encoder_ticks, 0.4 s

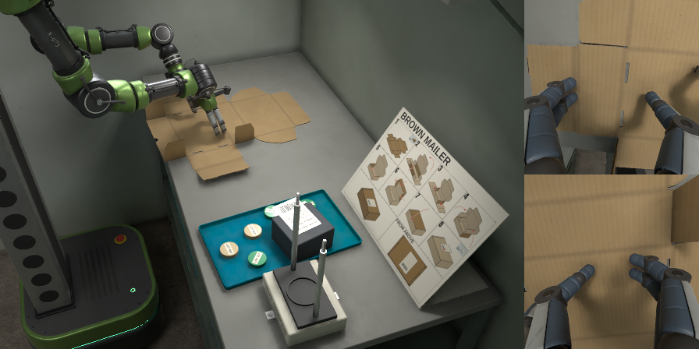R joints -19 10 71 37 -62 89, 544 -19 822, 25 -3 -97, 2 -100 3, 49, tips 0 -33 146, 12 33 147, -12 32 147. L joints -2 -2 88 40 -74 80, 495 147 835, 24 3 -97, 2 -100 -3, 97, tips 0 58 146, 12 -57 147, -12 -57 147. Torso joints 751. Base. Camera 175 -1364 1814, 28 70 -66, 93 -37 0
1837,2160,2859,2473,1347,3063,49,0,-33,146,12,33,147,-12,32,147,2030,2022,3046,2499,1204,2956,97,0,58,146,12,-57,147,-12,-57,147,751,0,0,2048

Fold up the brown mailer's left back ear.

1842,2162,2830,2494,1362,3039,55,0,-39,146,12,33,147,-12,34,149,2157,2108,2963,2479,1155,2859,126,0,75,145,12,-73,147,-12,-74,146,750,0,0,2048
